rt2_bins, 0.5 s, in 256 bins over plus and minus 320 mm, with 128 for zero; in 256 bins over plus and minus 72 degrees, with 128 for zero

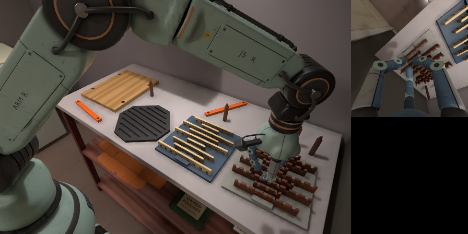R 366 -450 1024, -1 0 -100, 93 36 -1, 16, tips 0 -17 146, 14 8 147, -14 8 147. Camera -14 -469 1455, 61 48 -63, 60 -80 -3

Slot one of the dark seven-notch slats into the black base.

0 140 121 111 128 128 104 222 128 128 128 128 128 128 128 128 128
